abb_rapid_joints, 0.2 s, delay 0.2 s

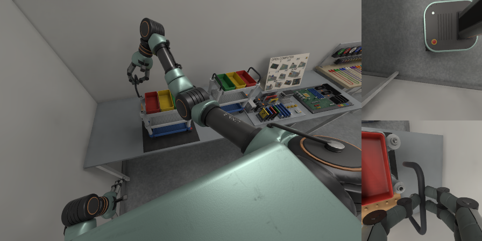R joints 64 -11 55 26 -107 -60, 672 -20 446, 8 51 -86, 15 84 51, 3, tips 0 -10 144, 12 11 146, -12 11 146. L joints -36 8 134 16 -96 0, 232 217 137, 3 -16 -99, -99 11 -5, 126, tips 0 102 126, 12 -102 129, -12 -101 130. Torso joints 829. Base. Head -23 55. Camera 115 -27 828, 53 -22 -82, -39 -92 0
T_ROB_R: MoveAbsJ [64.3,-10.7,54.9,25.9,-107.4,-60.5], vmax, fine, tool0;
T_ROB_R: g_MoveTo 3.3;
T_ROB_R: Set_thumb [0.0,-9.9,144.4];
T_ROB_R: Set_index [11.5,10.6,146.4];
T_ROB_R: Set_middle [-11.5,10.5,146.2];
T_ROB_L: MoveAbsJ [-35.6,8.0,134.4,15.7,-95.5,0.4], vmax, fine, tool0;
T_ROB_L: g_MoveTo 126.1;
T_ROB_L: Set_thumb [0.0,101.6,125.6];
T_ROB_L: Set_index [11.5,-101.9,128.8];
T_ROB_L: Set_middle [-11.5,-100.7,129.6];
Set_torso [828.9];
Set_base [0.0,0.0,0.0];
Set_head [-23.0,55.0];

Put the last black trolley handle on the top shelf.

T_ROB_R: MoveAbsJ [64.8,-10.5,53.6,26.1,-106.8,-60.8], vmax, fine, tool0;
T_ROB_R: g_MoveTo 0.0;
T_ROB_R: Set_thumb [0.0,13.1,130.9];
T_ROB_R: Set_index [11.5,-8.4,137.2];
T_ROB_R: Set_middle [-11.5,-8.5,137.0];
T_ROB_L: MoveAbsJ [-35.1,7.5,134.1,15.4,-96.0,0.1], vmax, fine, tool0;
T_ROB_L: Set_thumb [0.0,101.5,125.8];
T_ROB_L: Set_index [11.5,-102.1,128.6];
T_ROB_L: Set_middle [-11.5,-101.5,129.2];
Set_base [-49.6,15.2,0.0];
